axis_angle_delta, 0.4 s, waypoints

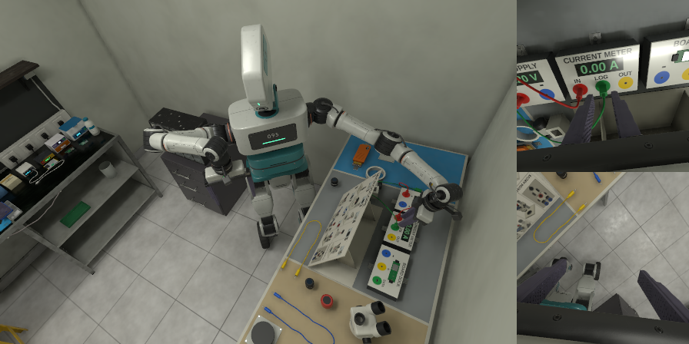R 394 -198 378, 0 0 -100, 0 -100 0, 128. L 509 439 112, -23 -29 -93, 77 -64 1, 31. Base. Camera 1062 -59 1229, -67 -3 -74, 15 97 -18

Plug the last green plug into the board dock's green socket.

right position: 0.0 0.0 0.0
left position: -3.8 -2.0 3.1; rotation: 0.63 0.77 0.10 0.5
base: 0.0 0.0 0.0
